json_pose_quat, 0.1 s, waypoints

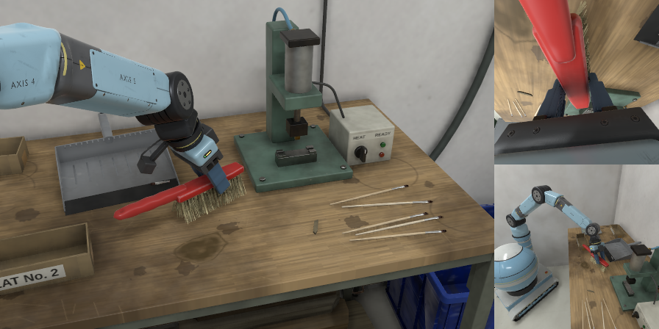R 278 -909 858, -13 -40 -91, 96 -29 -1, 40. Camera -240 -218 1424, 46 -72 -53, -85 -53 -2
{"arm": {"position": [0.278, -0.909, 0.858], "rotation": [0.125, 0.785, 0.582, -0.173], "gripper": 0.040}}

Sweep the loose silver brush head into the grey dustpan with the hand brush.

{"arm": {"position": [0.336, -0.893, 0.857], "rotation": [0.111, 0.828, 0.519, -0.183], "gripper": 0.030}}
